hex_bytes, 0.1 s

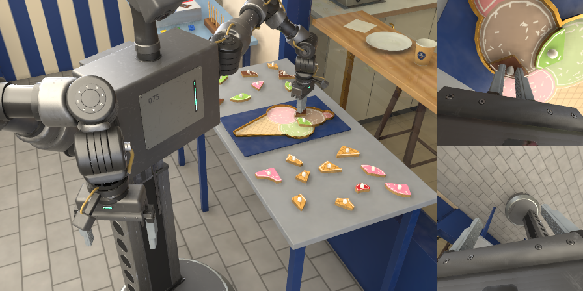R -199 660 584, 0 100 0, -100 0 7, 110. L 314 1060 1635, 0 100 0, -61 0 -79, 20. Base. Camera 1945, -2 61 80, 100 3 0

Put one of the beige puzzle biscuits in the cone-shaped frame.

80080080080080080000081380B7A88008007D6D26800800800
